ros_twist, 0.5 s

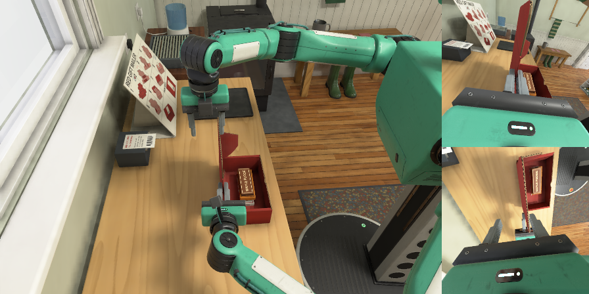R 685 93 320, -2 4 -100, -99 -14 2, 62. L 640 160 165, 8 -98 -17, -100 -8 1, 5. Base. Camera 604 674 836, 6 -71 -70, -100 -7 -1

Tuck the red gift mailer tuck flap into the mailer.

right_twist: {linear: {x: -0.016, y: 0.014, z: -0.096}, angular: {x: -0.08, y: -0.01, z: 0.00}}
right_gripper: {position: 0.062}
left_twist: {linear: {x: -0.007, y: -0.002, z: 0.000}, angular: {x: 0.01, y: -0.08, z: 0.00}}
left_gripper: {position: 0.000}
cmd_vel: {linear: {x: 0.000, y: 0.000}, angular: {z: 0.000}}
